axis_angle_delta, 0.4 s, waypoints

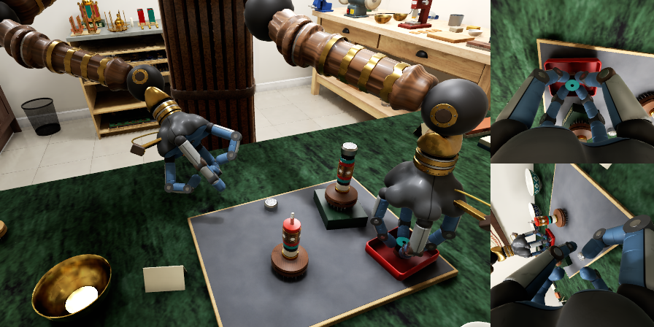R 721 107 122, 53 59 -62, -81 11 -58, 15, tips 0 0 178, 35 0 132, 0 34 132, -34 0 132. L 823 478 52, 0 0 -100, 96 -29 0, 24, tips 0 21 178, 21 0 179, 0 -23 179, -23 0 179. Base. Camera 1256 190 527, -83 -4 -55, -2 100 -3

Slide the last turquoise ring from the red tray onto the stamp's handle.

right position: 0.0 0.0 0.0; rotation: 1.00 -0.06 0.01 0.1; gripper: 1.4; index: 0.0 0.0 0.0; middle: 0.0 0.0 0.0; ring: 0.0 0.0 0.0
left position: 0.2 -2.0 9.9; gripper: 1.0; thumb: 0.0 -0.5 -0.3; index: -0.8 0.0 -0.4; middle: 0.0 0.7 -0.3; ring: 0.7 0.0 -0.3
base: 0.0 0.0 0.0
